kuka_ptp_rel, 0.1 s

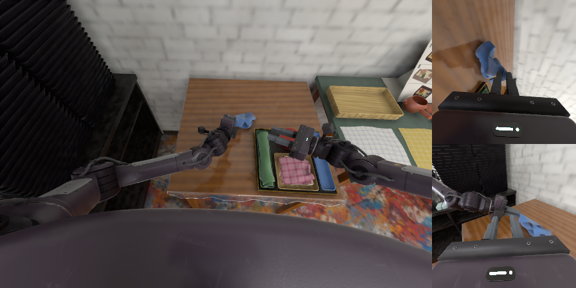R joints 74 77 -123 107 23 33 -117, 464 -182 927, 44 88 -18, 89 -45 -1, 26. L joints 35 21 -80 84 25 -35 -42, 594 -49 825, 85 -32 -42, 39 -15 91, 10. Torso joints 738. Base. Head 3 60. Camera 121 1 1432, 50 3 -87, 5 -100 0

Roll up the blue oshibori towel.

R: PTP_REL {A1 -0.01, A2 -0.44, A3 0.22, A4 -0.31, A5 0.15, A6 0.65, A7 0.31}
L: PTP_REL {A1 -0.01, A2 2.30, A3 -0.19, A4 2.86, A5 0.78, A6 0.70, A7 -0.84}
L: GRIP(7.7)
